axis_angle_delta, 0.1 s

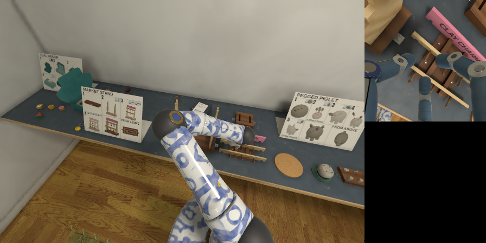R 528 -91 916, 56 -6 -83, -3 -100 5, 31, tips 0 -24 147, 20 12 146, -21 11 147. Base. Head 2 48. Camera 19 154 1607, 67 2 -74, 4 -100 0

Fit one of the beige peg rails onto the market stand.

position: 0.8 -2.8 -1.9; rotation: 0.02 0.89 0.45 9.0; gripper: 3.1; thumb: 0.0 -0.1 -0.1; index: 0.0 0.0 0.0; middle: 0.0 0.0 0.0
base: 0.0 0.0 0.0
